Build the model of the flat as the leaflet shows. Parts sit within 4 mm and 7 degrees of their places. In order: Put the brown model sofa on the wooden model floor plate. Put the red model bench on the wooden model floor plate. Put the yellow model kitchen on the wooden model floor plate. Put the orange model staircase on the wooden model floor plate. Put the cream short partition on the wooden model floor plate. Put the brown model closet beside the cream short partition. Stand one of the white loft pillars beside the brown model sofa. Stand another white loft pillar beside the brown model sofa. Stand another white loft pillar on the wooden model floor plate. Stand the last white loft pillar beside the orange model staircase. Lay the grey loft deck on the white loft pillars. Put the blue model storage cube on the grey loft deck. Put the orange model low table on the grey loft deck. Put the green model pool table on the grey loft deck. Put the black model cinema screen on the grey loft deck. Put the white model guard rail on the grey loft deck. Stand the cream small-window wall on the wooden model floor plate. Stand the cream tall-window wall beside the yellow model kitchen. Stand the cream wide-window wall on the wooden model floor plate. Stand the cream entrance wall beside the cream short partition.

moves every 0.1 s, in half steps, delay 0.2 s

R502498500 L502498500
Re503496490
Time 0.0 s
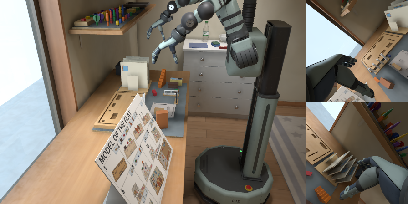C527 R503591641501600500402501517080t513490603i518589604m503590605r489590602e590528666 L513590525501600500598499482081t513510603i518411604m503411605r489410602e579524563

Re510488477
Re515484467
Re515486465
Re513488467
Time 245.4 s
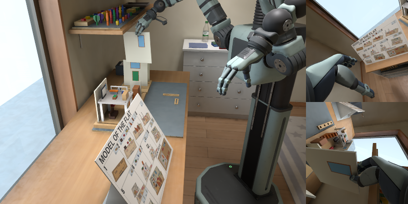C527 R476583621445581520457493410001t512531604i520545605m505546605r492536547e556514600 L557576423501600501594499534081t513510603i518411604m503411605r489410602e596511488

R466536403504538500500
R456536406503544501500
R447538410503548501500e491540374
R437536418504552500500e490546402
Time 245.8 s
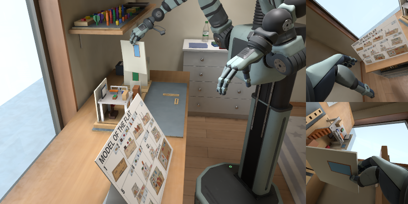C527 R469592600454581536434496425001t512531604i520545605m505546605r492536547e553517571 L558576422501600501594499534081t513510603i518411604m503411605r489410602e596511488

R431534428504558498500e479550434
R422528446502564499500e458558463
R417522466503568501500e436578477
R423522495503564501500
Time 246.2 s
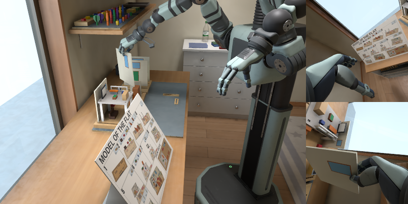C527 R456601584473580554410499457001t512531604i520545605m505546605r492536547e548527555 L558576422501600501594499534081t513510603i518411604m503411605r489410602e596510488

R432526517502558499500
R449538531502546499500
R467558533502532499500
R483562524503518501500
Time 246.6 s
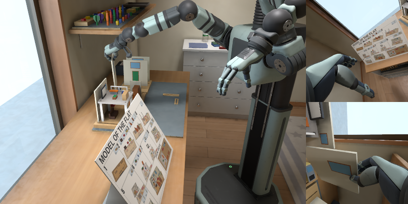C527 R440607583501579561400500501001t512531604i520545605m505546605r492536547e533548556 L557576422501600501594499534081t513510603i518411604m503411605r489410602e596510488

R495556512501508502500
R500536504
hold
hold
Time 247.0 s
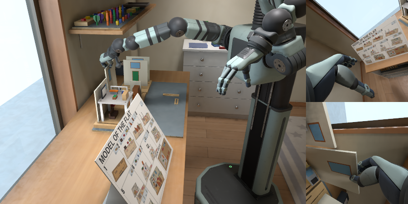C527 R437620587509579561401500514001t513531604i520545605m505546605r492536547e528560558 L557576422501600501594499534081t513510603i518411604m503411605r489410602e596510488

hold
hold
hold
hold
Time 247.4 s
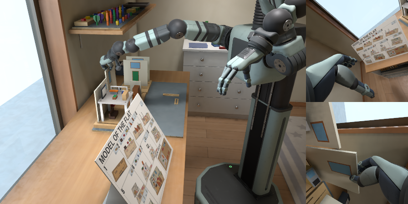C527 R437621587508579561401500513001t512531604i520545605m505546605r492536547e528560558 L558576422501600501594499534081t513510603i518411604m503411605r489410602e596510488

R504498503
hold
hold
hold
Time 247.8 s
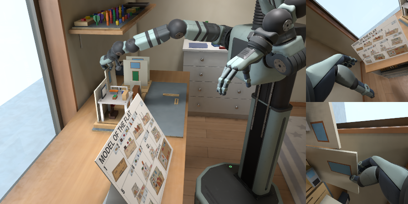C527 R437621587508579561401500513001t512531604i520545605m505546605r492536547e528560558 L558576422501600501594499534081t513510603i518411604m503411605r489410602e596510488

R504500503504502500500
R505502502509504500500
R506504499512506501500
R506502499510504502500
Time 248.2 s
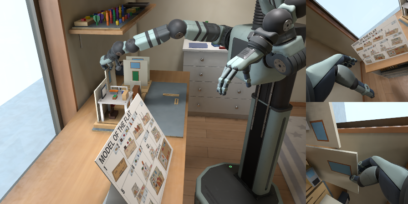C527 R437621588509577563401500514001t512531604i520545605m505546605r492536547e528562557 L558576422501600501594499534081t513510603i518411604m503411605r489410602e596510488

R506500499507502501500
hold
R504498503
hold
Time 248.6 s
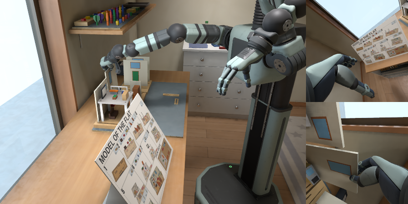C527 R437622587510573567401498517001t513531604i520545605m505546605r492536547e528565556 L557576422501600501594499534081t513510603i518411604m503411605r489410602e596510488

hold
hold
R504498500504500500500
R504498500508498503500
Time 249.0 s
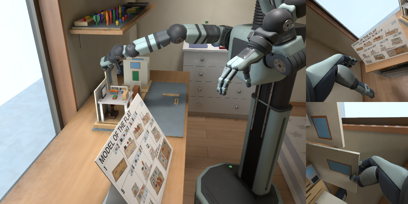C527 R437622588510573567401498517001t513531604i520545605m505546605r492536547e528566556 L558576422501600501594499534081t513510603i518411604m503411605r489410602e596510488

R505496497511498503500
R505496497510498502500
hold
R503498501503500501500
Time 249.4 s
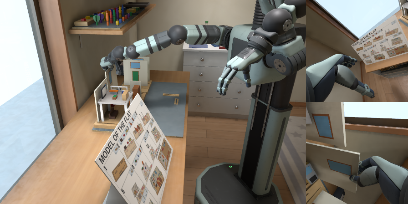C527 R438622587509569572401496516001t513531604i520545605m505546605r492536547e528568554 L558576422501600501594499534081t513510603i518411604m503411605r489410602e596510488

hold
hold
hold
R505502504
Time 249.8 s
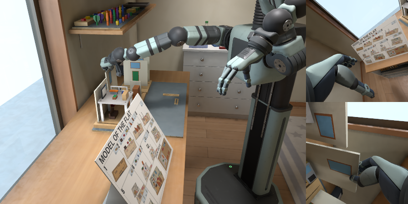C527 R438622587508568573401496515001t512531604i520545605m505546605r492536547e528568554 L558576422501600501594499534081t513510603i518411604m503411605r489410602e596510488

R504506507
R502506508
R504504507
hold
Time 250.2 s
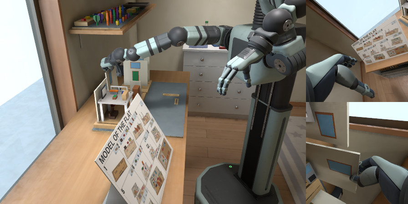C527 R438623588508568573401496515001t513531604i520545605m505546605r492536547e528569554 L558576422501600501594499534081t513510603i518411604m503411605r489410602e596510488

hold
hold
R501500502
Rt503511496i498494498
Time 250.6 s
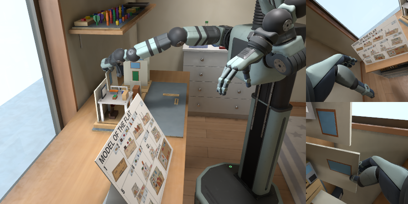C527 R438624589508568573401496515001t513531604i520545605m505546605r492536547e528569554 L558576422501600501594499534081t513510603i518411604m503411605r489410602e596510488

R501502502
R503504501
R505506502
R504506500
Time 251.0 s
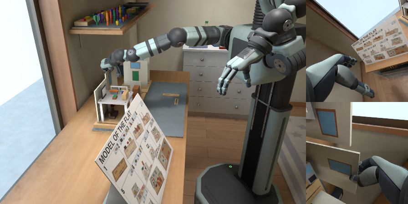C527 R437624589508568573401495515001t513531604i520545605m505546605r492536547e528570555 L558576422501600501594499534081t513510603i518411604m503411605r489410602e596510488

hold
Rt501510497
hold
hold
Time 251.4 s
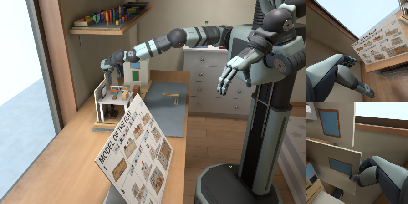C527 R437625589508568573401495515001t513531604i520545605m505546605r492536547e528571555 L558576422501600501594499534081t513510603i518411604m503411605r489410602e596510488

R503490501
R503482501
R503482496503500501500
R503490494506500499500
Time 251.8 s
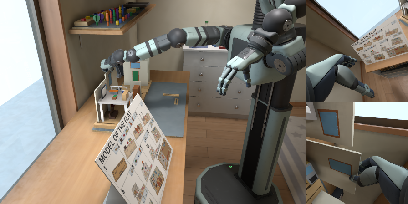C527 R437624589508568573401496515002t513531604i520545605m505545605r492536547e528570555 L557576422501600501594499534081t513510603i518411604m503411605r489410602e596510488

R502496495
hold
hold
hold
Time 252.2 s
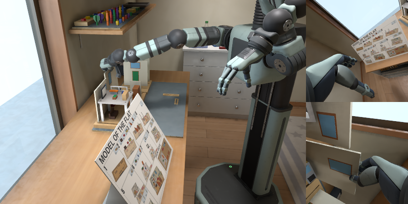C527 R437623587509566575401496515002t513531604i520545605m505545605r492536547e528571554 L558576422501600501594499534081t513510603i518411604m503411605r489410602e596510488

R505498502
hold
R504496500500498500500
R507494501502494499500
